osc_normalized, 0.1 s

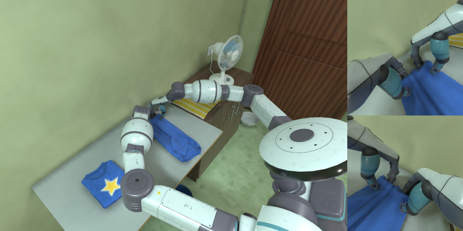R 905 -256 24, 0 21 -98, 100 5 1, 34, tips 21 30 153, 30 82 154, 6 88 154. L 921 -162 24, -8 -19 -98, -91 40 0, 29, tips 21 -31 154, 30 -80 155, 6 -81 154. Camera 267 518 970, 40 -61 -69, -84 -54 0

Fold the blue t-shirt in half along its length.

[-0.009, -0.001, 0.000, 0.000, 0.000, 0.000, 0.57, 0.000, 0.009, 0.000, 0.000, -0.011, 0.000, 0.000, -0.007, 0.000, -0.008, 0.005, 0.000, 0.000, 0.000, 0.000, 0.69, -0.003, -0.009, 0.000, 0.000, 0.012, 0.000, 0.000, 0.010, 0.000]
